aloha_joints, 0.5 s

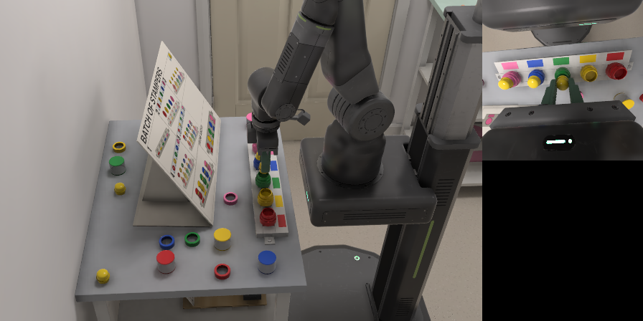R joints -18 24 136 0 21 17, 275 -1 85, 0 0 -100, -1 100 0, 23. Torso joints 469. Base. Camera 385 1047 1013, -4 -75 -66, -100 5 0
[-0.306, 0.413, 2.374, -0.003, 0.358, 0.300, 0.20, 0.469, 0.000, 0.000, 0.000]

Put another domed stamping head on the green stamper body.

[-0.306, 0.428, 2.371, -0.002, 0.346, 0.300, 0.16, 0.469, 0.000, 0.000, 0.000]
